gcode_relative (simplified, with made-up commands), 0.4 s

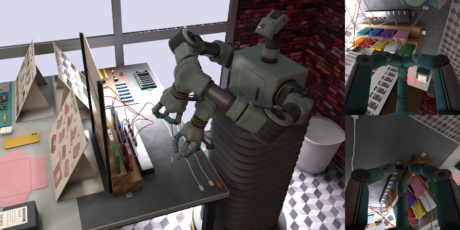R 486 88 194, 36 -12 -93, 89 -27 38, 30, tips 0 -23 147, 20 11 146, -20 12 147. L 557 80 389, 10 -43 -90, -25 86 -44, 0, tips 0 7 134, 7 -4 134, -6 -3 134. Base. Camera 1034 944 1116, -41 -70 -59, -87 49 3

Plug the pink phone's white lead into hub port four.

T1 G91 G1 X21.6 Y-6.3 Z-2.0 A-1.6 B-5.1 C-0.1 S30.4
T2 G91 G1 X0.1 Y-0.9 Z0.0 A0.0 B0.0 C0.0 S0.2
